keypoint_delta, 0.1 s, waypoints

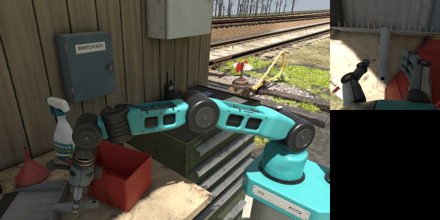R -254 513 543, -25 97 -3, -18 -1 98, 66, tips 0 -41 122, 19 40 124, 0 39 123, -19 40 123. Camera 585, 0 40 92, 100 0 0

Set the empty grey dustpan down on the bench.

R522427500499500497497500506t500500500i500500500m500501500r500500500
